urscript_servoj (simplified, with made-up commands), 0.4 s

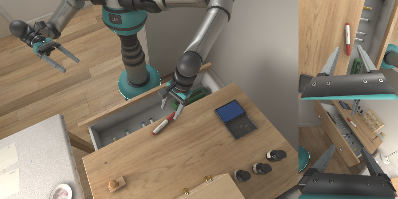R joints 32 43 -8 119 -79 83 -58, 379 -82 315, 18 86 -47, 91 4 42, 80. L joints -29 113 20 97 -66 59 -14, 432 372 243, 29 -14 -95, -44 -90 0, 55. Torso joints 154. Camera 688 426 858, -41 -21 -89, -32 94 -8
right: servoj([0.5657, 0.7452, -0.1321, 2.0735, -1.3852, 1.4434, -1.0101])
right: rq_move(0)
left: servoj([-0.4997, 1.9723, 0.3473, 1.6882, -1.1594, 1.0325, -0.2402])
left: rq_move(80)
set_torso([0.154])

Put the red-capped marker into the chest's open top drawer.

right: servoj([0.5658, 0.7450, -0.1321, 2.0720, -1.3844, 1.4439, -1.0113])
left: servoj([-0.5337, 1.9863, 0.3749, 1.6589, -1.1257, 1.0374, -0.3150])
